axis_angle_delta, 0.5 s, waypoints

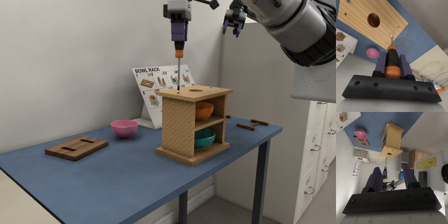R 451 -285 436, -11 67 -74, -90 -38 -21, 50. L 403 209 394, 0 0 -100, -36 93 0, 29. Base. Camera -71 915 368, 57 -79 -24, -81 -59 1

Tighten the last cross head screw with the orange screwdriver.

right position: 0.0 0.0 0.0; rotation: 0.53 -0.74 0.41 0.1
left position: 0.0 -0.1 -0.6; rotation: 0.00 0.00 1.00 45.3; gripper: 0.0
base: 0.0 0.0 0.0
